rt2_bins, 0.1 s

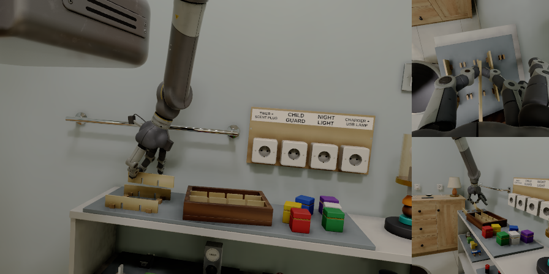R 625 279 105, 2 45 -89, 100 5 5, 0, tips 0 -12 175, 30 107 170, 0 9 177, -30 105 172. Camera -190 -338 323, 90 43 -9, 43 -90 7

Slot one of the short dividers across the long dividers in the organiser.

0 136 110 130 124 129 108 255 128 128 128 128 126 129 128 128 128 128 128 128
